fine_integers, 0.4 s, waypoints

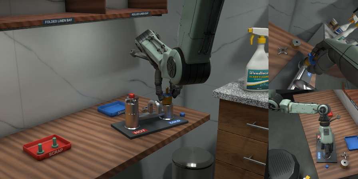R 393 -446 113, -1 1 -100, -37 -93 -1, 46, tips 19 24 149, 31 89 150, 9 89 150, -13 49 80. Camera -122 720 517, 48 -83 -29, -87 -49 -1
39299,-44587,11252,-30755,5964,131,4618,1932,2351,14900,3106,8890,15001,855,8867,14955,-1330,4860,7962

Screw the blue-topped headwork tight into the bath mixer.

39355,-44601,11193,-31314,-2506,-64,4604,1922,2318,14889,3113,8897,14999,807,8918,14955,-1334,4882,7951
